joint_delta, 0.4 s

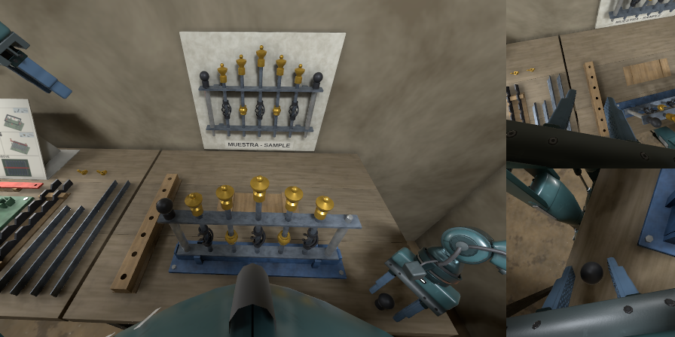R joints 72 87 -112 121 -80 56 -97, 230 -306 37, -23 41 -88, 88 48 0, 50. L joints 123 70 -94 93 -77 91 -1, 487 375 424, 39 -18 -90, -45 -89 -1, 44. Torso joints 434. Base. Head 0 43. Camera 112 0 567, 73 0 -69, 0 -100 0

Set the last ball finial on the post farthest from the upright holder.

R500500500500500500500450 B500500500
